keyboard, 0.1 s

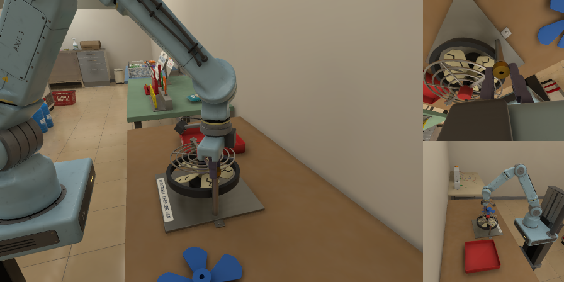R 7 289 491, 0 100 0, -24 0 -97, 25. Base. Camera 429, -1 41 91, 100 2 0

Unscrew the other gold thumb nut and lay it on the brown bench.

> a3 q13 x9
